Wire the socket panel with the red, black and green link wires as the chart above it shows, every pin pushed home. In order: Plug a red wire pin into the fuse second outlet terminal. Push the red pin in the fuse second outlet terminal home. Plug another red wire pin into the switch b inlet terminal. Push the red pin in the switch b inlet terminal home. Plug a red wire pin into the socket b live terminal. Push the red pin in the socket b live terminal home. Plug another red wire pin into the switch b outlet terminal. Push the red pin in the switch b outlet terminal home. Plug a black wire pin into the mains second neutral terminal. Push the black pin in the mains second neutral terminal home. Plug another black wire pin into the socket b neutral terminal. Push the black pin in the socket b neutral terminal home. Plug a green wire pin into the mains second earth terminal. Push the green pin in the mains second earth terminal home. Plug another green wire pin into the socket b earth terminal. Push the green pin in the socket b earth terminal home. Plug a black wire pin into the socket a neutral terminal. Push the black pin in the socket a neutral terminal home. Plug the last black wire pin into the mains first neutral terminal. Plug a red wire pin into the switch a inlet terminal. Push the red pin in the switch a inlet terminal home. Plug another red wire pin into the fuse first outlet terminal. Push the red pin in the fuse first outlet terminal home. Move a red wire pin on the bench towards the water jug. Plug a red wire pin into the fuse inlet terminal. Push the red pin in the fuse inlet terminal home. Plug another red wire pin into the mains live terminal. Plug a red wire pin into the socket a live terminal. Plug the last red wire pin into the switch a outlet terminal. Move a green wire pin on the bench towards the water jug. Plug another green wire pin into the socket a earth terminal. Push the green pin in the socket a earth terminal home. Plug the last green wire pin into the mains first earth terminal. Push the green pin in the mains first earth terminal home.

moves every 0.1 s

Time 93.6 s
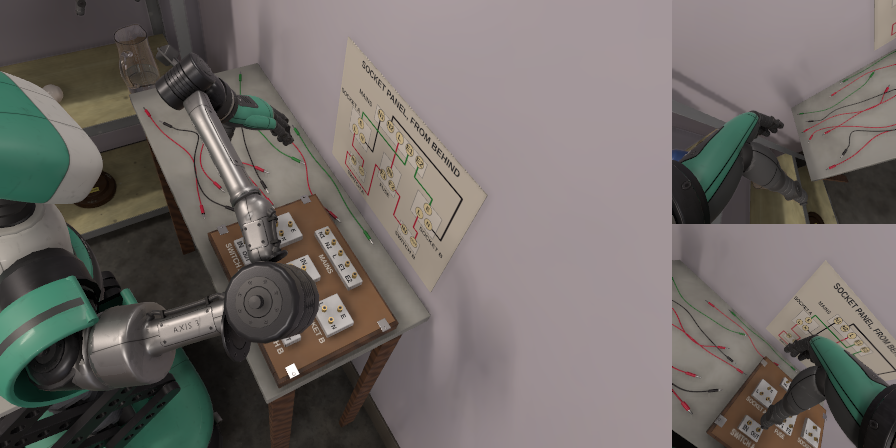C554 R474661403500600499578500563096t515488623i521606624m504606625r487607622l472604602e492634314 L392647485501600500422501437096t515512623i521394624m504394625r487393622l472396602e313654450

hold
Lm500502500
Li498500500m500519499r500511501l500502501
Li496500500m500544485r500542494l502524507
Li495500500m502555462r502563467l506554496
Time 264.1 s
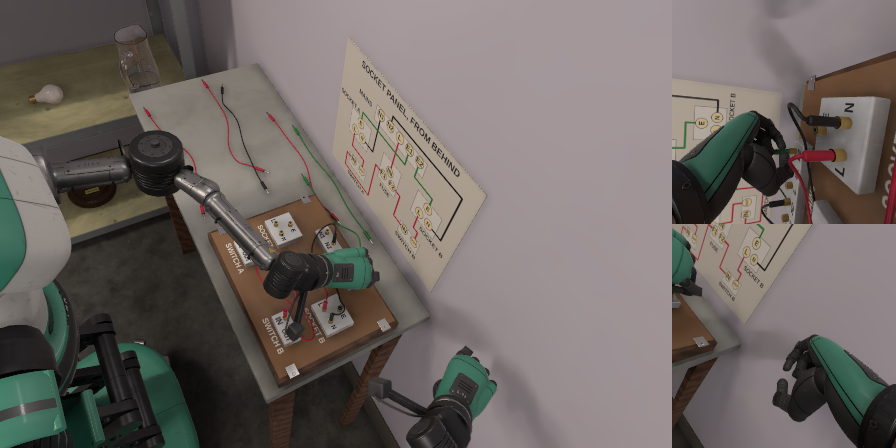C554 R566697312519595526556468577005t518532606i518561607m506544574r490540566l478540560e477663231 L529708369518577561402515511000t518464606i519442607m507457569r490460562l479461556e432672398

L499489498494502500500t500506501i499494500m500500503
L499485496489502500500t500502500i500498500m500500503r500500502l500500502
L500483495486502500500m500500502r500500501l500500501
L502485495484503501500i500501500m500500502r500500501l500500501
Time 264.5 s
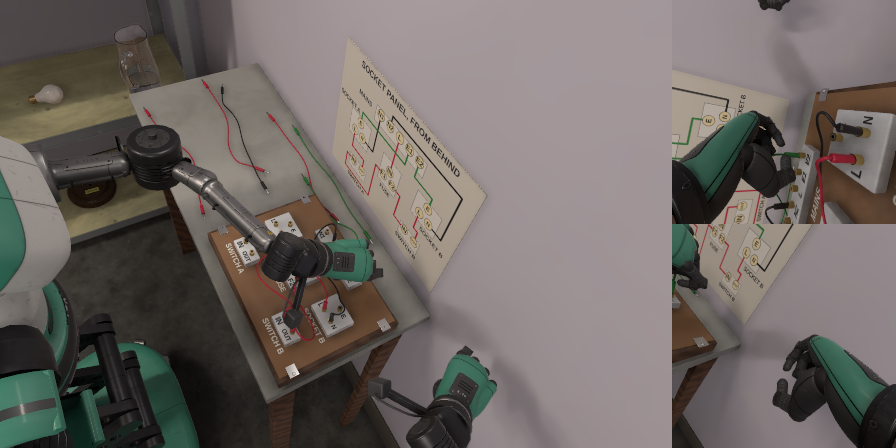C554 R566697312519595526555468577005t518532606i518561607m506544574r490540566l478540560e477663231 L529703367520586548402517511005t518468607i518438608m507457573r490460565l479461559e430672402

L509488497483503501500
L515492498482503500500
L519495499481503500500
L519498501481503500500
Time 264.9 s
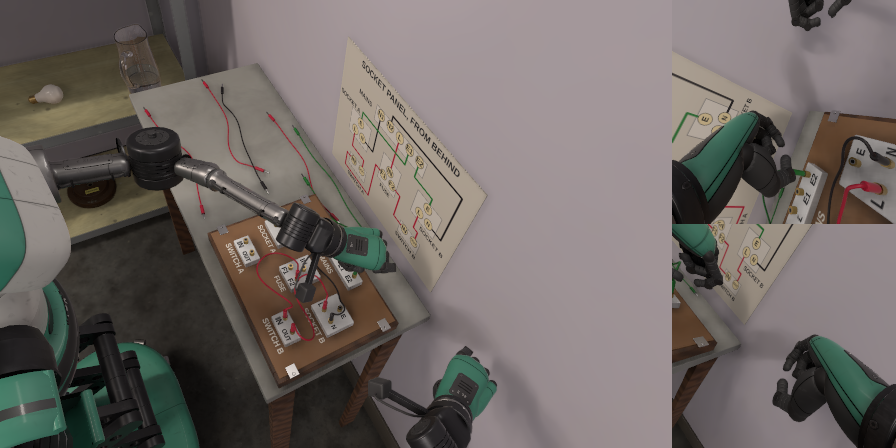C554 R566697312519595526556468577005t518532606i518561607m506544574r490540566l478540560e477663231 L535700365522595523403520511005t518468606i518438608m507457574r490460566l479461560e430673402

L515500505482503500500e498505503
L509502508484503500500e495506507
L503504508489502500500
L500507505494501500500
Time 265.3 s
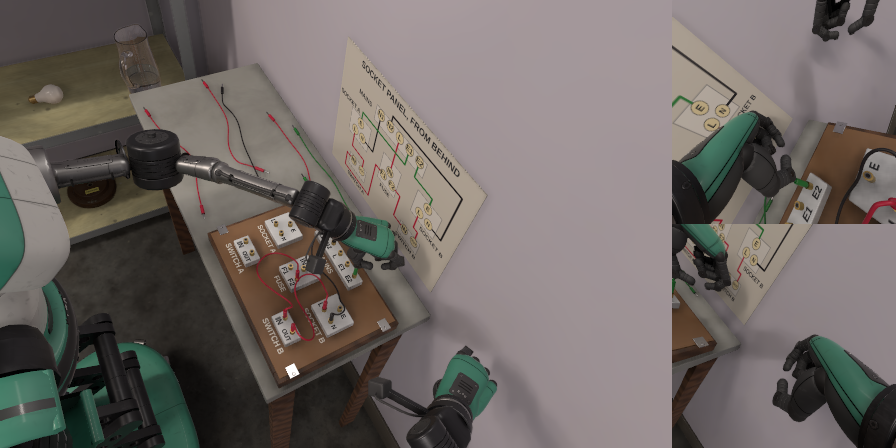C554 R566697312519595526555468577005t518532606i518561607m506544574r490540566l478540560e477662231 L538701367523597503403522510005t518468606i518438608m507457574r490460566l479461560e429676404

L499510502
L498512500
L498513499t500501500
L499515500
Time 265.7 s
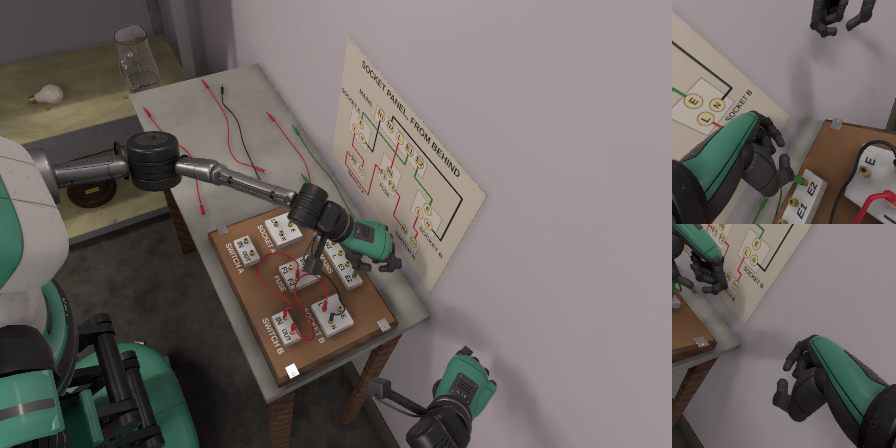C554 R566697312519595526555468577005t518532606i518561607m506544574r490540566l478540560e477662231 L538704367523597502403523510003t516466605i518438608m507457574r490460566l479461560e428678405

L500516500t501502501
L500518501t502503502
L501518501t502504502
Lt503506503
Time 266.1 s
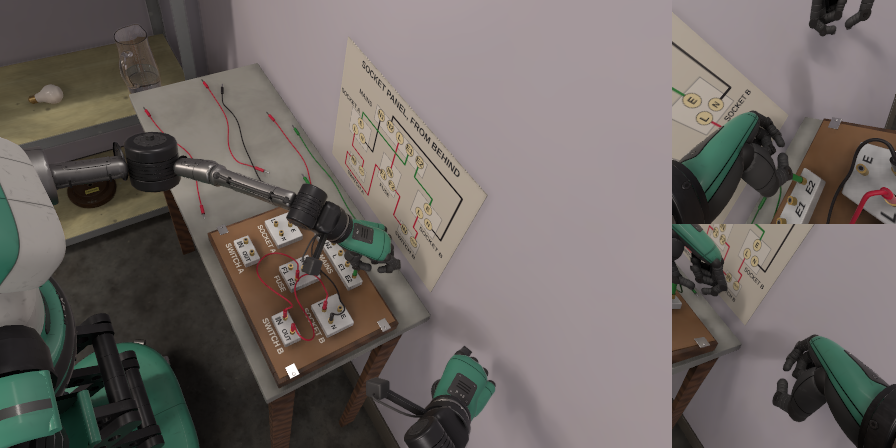C554 R565697311519595526555468577005t518532606i518561607m506544574r490540566l478540560e477662231 L537705367522597502403522510001t515464604i518438608m507457574r490460566l479461560e428678404

Lt504507504
hold
R502500501 Lt505512505i500497500
R499499506499501501500 L501515501t504518504i499491500
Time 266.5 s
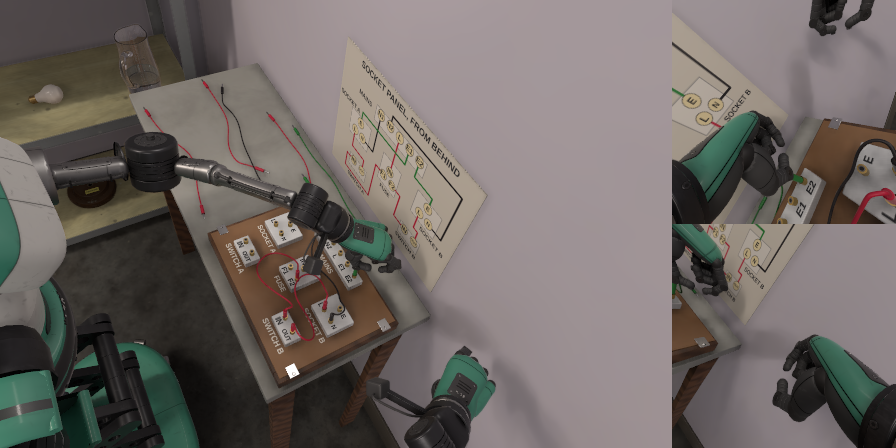C554 R565697312519595526556468577005t518532606i518561607m506544574r490540566l478540560e477662231 L538704367522598502403521510003t516465605i518437608m507457574r490460566l479461560e428678404

R496497512498502502500 L501511501t504524503i498486500
R490494523497502503500 L500505500t502532504i497484504
R485490532497503503500 L498498500t502529504i498488506
R479486540496505504500 L496488502t501525502
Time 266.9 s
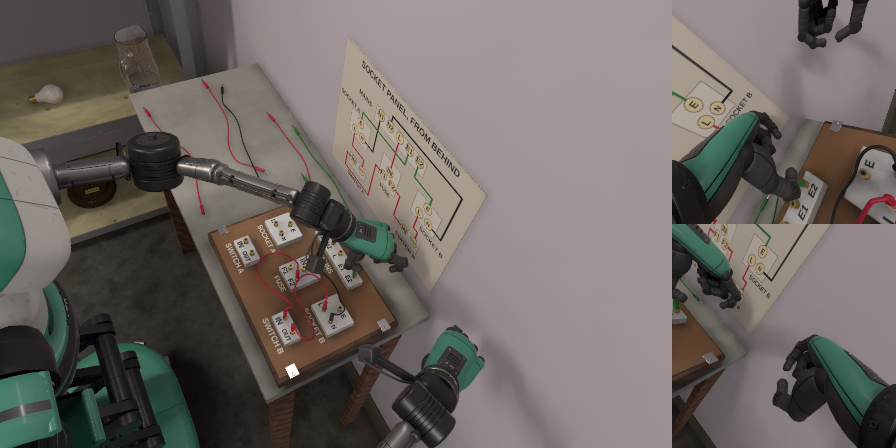C554 R561694321516597521560474576005t518532606i518561607m506544574r490540566l478540560e479660234 L538702367521598502403521510035t519488610i515419613m507457574r490460566l479461560e428677404

R476484544495506505500e510481519 L493478507500499499500t500518500
R474485547494506505500 L488470512500498500500
R473487547495506505500 L482468519500498502500t499498502
R474494547495506505500 L476477527499497503500t500489502
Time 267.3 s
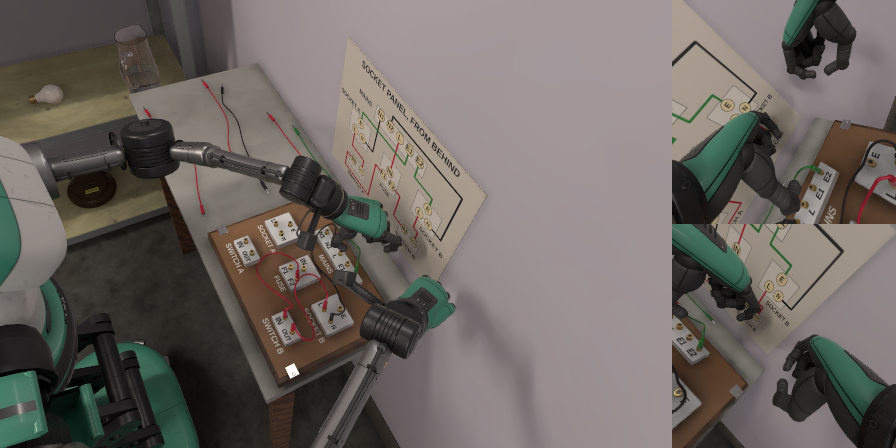C554 R550689338511599513567483572005t518532606i518561607m506544574r490540566l478540560e483653243 L533692372520598502402520508049t516501611i515418614m507457574r490460566l479461560e426673408

R475497548495506505500 L471484534499497504500t499488502e481495532
R475499549495505506500e511484539 L466493539499497505500t499492500e476499535
R474500547495505506500e508483541 L463498542500497505500e472502534
R477499542495505504500 L462499543500497505500e469503532
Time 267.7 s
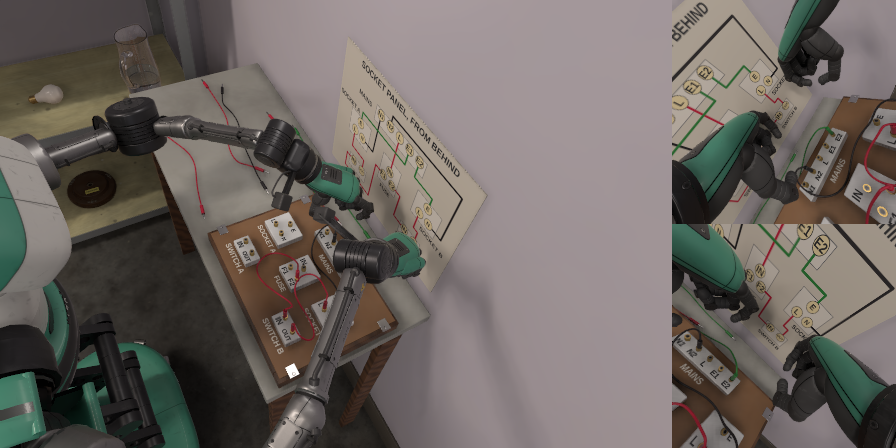C554 R538688359503600504574495567005t518532606i518561607m506544574r490540566l478540560e487647259 L517688389514599502401514503037t515489612i515418614m507457574r490460566l479461560e416673422

R480502535496505504500 L462500543499497505500
R486503525497504503500 L462501543499496506500
R491503515 L463501543499496506500
R496502507 L462500543500497506500
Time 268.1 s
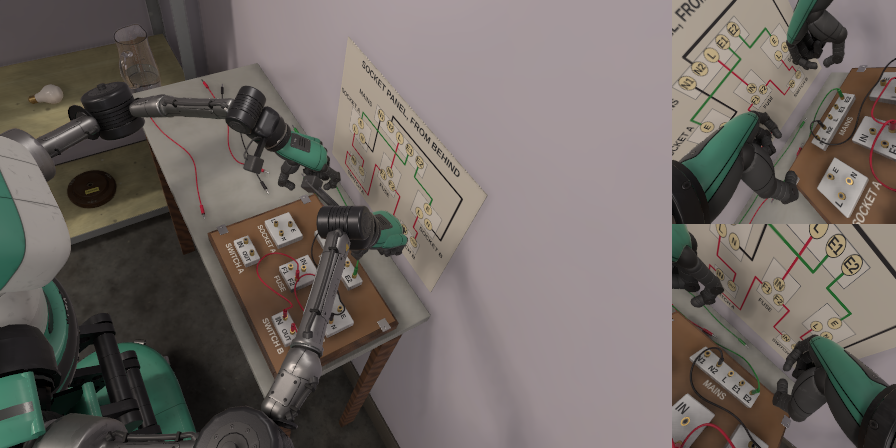C554 R532689368500600500577500564005t518532606i518561607m506544574r490540566l478540560e488645271 L501688406507600501400507498037t515489612i515418614m507457574r490460566l479461560e402674433

R499501502500500501500 L462500542500497505500
L466502539500497505500e466498517
L470504535499497504500e470497513
L478503526499498503500
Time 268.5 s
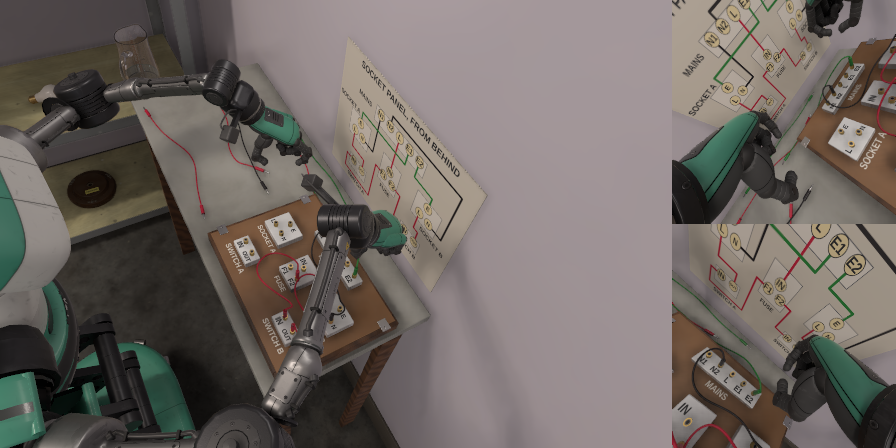C554 R532690369499600500577501564005t518532606i518561607m506544574r490540566l478540560e488645272 L486689422502600500400502493037t515489612i515418614m507457574r490460566l479461560e387674440

L486502516500499502500
L493501507500500502500
R500500499
hold
